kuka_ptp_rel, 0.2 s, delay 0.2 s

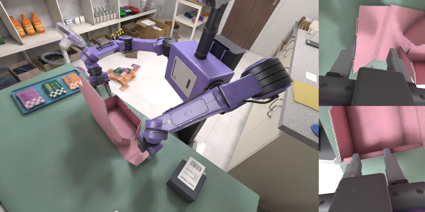R joints 77 43 111 91 -42 -103 -23, 523 -108 899, -11 49 -86, 98 22 0, 44. L joints 161 23 5 119 -10 -49 42, 443 247 879, 5 -15 -99, 27 -95 16, 61. Torso joints 636. Base. Camera 598 493 1502, -39 -54 -74, -88 46 14

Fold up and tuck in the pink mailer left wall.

R: PTP_REL {A1 -0.05, A2 0.05, A3 0.02, A4 0.02, A5 -0.01, A6 0.03, A7 -0.06}
R: GRIP(43.9)
L: PTP_REL {A1 -2.41, A2 0.82, A3 -0.35, A4 -0.03, A5 -1.25, A6 2.93, A7 -1.66}
L: GRIP(60.2)
